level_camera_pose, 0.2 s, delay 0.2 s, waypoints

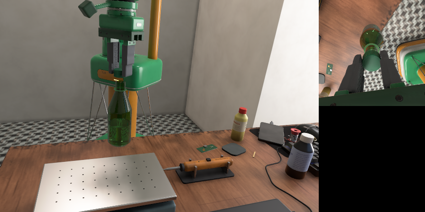R -85 128 562, 0 100 0, -86 0 50, 30. Camera 330, 3 36 93, 100 -8 0
R479532390500600500414500550030

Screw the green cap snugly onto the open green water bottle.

R479534391500600500414501551000
